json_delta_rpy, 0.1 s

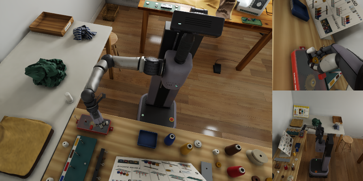R 434 -406 830, 1 0 -100, 81 59 1, 17, tips 14 25 104, 21 53 106, 5 54 105, -8 34 49. Base. Camera 761 -202 1728, -55 -3 -83, -14 99 6

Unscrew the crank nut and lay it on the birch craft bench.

{"arm": {"rotation": {"roll": 0.0, "pitch": 0.0, "yaw": -9.0}, "grip": 0.24, "thumb": {"thumb_x": 0.0, "thumb_y": -1.3, "thumb_z": 0.1}, "index": {"index_x": -0.1, "index_y": 1.4, "index_z": 0.1}, "middle": {"middle_x": -0.2, "middle_y": 1.3, "middle_z": 0.2}}}
